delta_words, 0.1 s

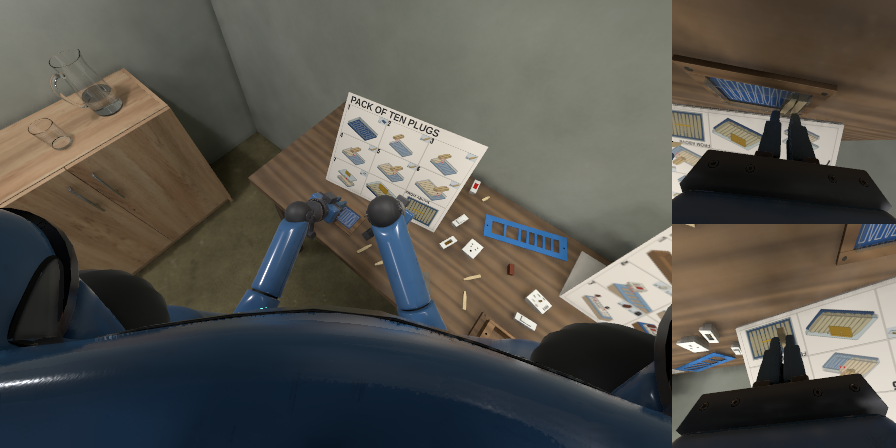R 195 689 376, 39 81 44, -75 0 67, 8. L 14 758 449, 50 66 56, -74 0 67, 14. Base. Camera 789, 0 90 44, 100 0 0

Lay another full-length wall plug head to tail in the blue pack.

R close 1 L right 0 tipaway 0 B500500500
